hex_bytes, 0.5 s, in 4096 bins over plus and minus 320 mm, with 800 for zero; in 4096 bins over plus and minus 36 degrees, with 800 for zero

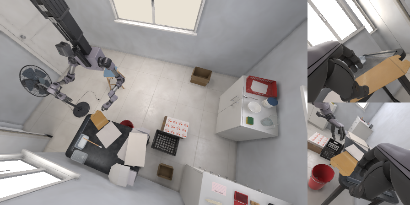R -1172 1309 623, 26 95 -16, 80 -31 -51, 30, tips 15 24 125, 23 70 125, 5 70 125, -11 40 66, -27 38 60. L -752 1441 530, -43 81 -40, 59 59 56, 40, tips 15 -19 124, 23 -75 126, 5 -75 126, -11 -40 66, -27 -38 60. Base. Camera 2296, -5 92 39, 100 6 0

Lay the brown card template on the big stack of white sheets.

800800800800800800AEC8008008008008008008008008008008008008008008007EE8769B9AD780C822944800800800800800800800800800800800800800800800800800800
